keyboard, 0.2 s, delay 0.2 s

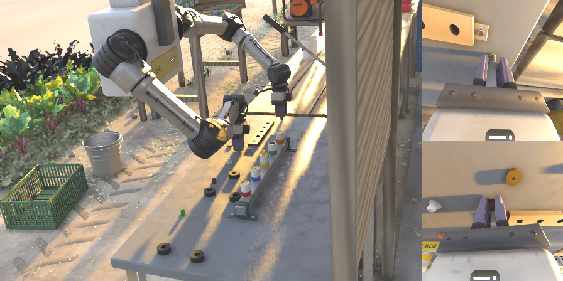R 10 820 1783, 0 100 0, 22 0 98, 13. L 206 800 2030, -1 100 0, 38 0 93, 20. Camera 837, -5 40 91, 99 12 0

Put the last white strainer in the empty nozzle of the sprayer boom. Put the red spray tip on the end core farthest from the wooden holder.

R> r15 s1 x3 L> r15 s2 x4
